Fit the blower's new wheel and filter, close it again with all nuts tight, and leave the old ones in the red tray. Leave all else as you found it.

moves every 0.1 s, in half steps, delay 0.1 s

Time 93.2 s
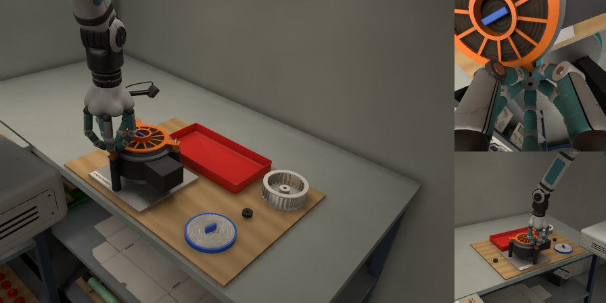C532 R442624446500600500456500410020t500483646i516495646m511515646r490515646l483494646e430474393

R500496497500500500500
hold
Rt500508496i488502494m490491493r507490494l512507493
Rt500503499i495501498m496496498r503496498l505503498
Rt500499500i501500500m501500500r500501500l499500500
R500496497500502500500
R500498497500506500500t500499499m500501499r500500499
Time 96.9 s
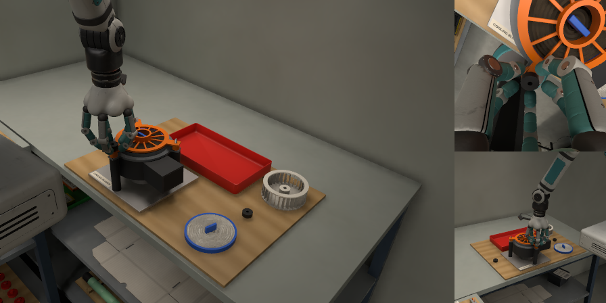C532 R442624446500600499536500407033t500475647i523492646m514520646r486520647l476492646e430474393

R500498497502562499500
hold
hold
hold
Rt500504500i498501500m499498500r502497500l503501500
Rt500505500i496501500m498497500r503496500l505501500
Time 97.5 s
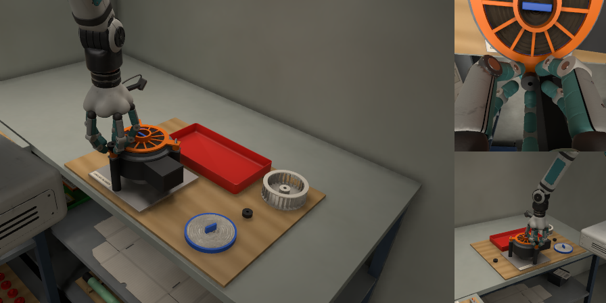C532 R442624446500600500500500400033t500476647i523492646m514520646r486520647l476492646e430474393

Rt500505500m498497500r503495500
R500498497500496500500t500505500i496501500m497496500r503495500l505502500
R500498497500482500500i496502500r501499499l505502500
R500498497500466500500t500500499i496502500m497496500
R502498496500436500500t500504498i498501499m498497498r504495497l503501498
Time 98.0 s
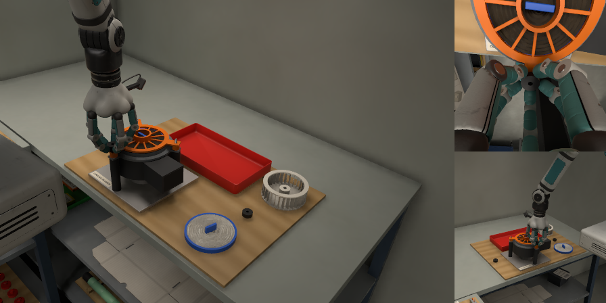C532 R442624446500600500509500400023t500481647i518494647m511516647r488516647l482494647e430474393

R502498496501408502500t500509495i493502495m495492494r508489494l509503494
R500498497501396502500t500513494i487504492m492487491r511485491l515506490
R500498497500394500500t500514493i486504492m492486491r511485491l516507490
R500498497500394500500r510486491l514507491
R502496499500394500500t500513493
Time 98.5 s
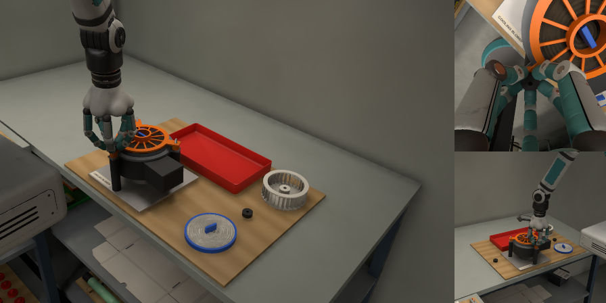C532 R442624446500600500576500435020t500482647i517495645m510515646r490514646l484493646e430474393

R502496499500392500500
R502496499500392500500
R502496499500394500500
R502496499500394500500
R502496499501394502500
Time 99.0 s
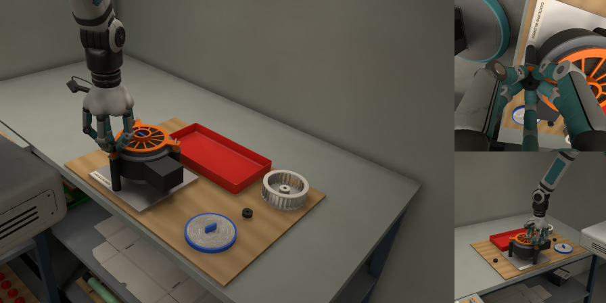C532 R442624445500600499596500529020t500482647i517495645m510515646r490514646l484494646e430474393

R502496499501394502500i486503492m494486491r509485491l514508491
R500496497500392500500
R500496497502392499500
R500496497500394500500
R500496497500394500500
